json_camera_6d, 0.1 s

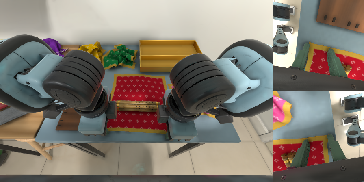R 95 110 349, -1 58 81, 0 81 -58, 40. L -95 101 356, 0 58 82, 0 -82 58, 40. Base. Head 0 54. Camera 363, 0 -58 -81
{"right": {"position": [0.095, 0.110, 0.349], "rotation": [1.000, 0.007, 0.003, -0.004, 0.813, -0.582], "gripper": 0.040}, "left": {"position": [-0.095, 0.101, 0.356], "rotation": [-1.000, 0.003, 0.000, -0.002, -0.818, 0.576], "gripper": 0.040}, "base": [0.000, 0.000, 0.000], "head": [0.002, 0.950]}

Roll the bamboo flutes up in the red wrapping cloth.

{"right": {"position": [0.095, 0.111, 0.351], "rotation": [1.000, 0.007, 0.003, -0.004, 0.813, -0.583], "gripper": 0.040}, "left": {"position": [-0.095, 0.102, 0.357], "rotation": [-1.000, 0.003, 0.001, -0.001, -0.817, 0.577], "gripper": 0.040}, "base": [0.000, 0.000, 0.000], "head": [0.001, 0.950]}
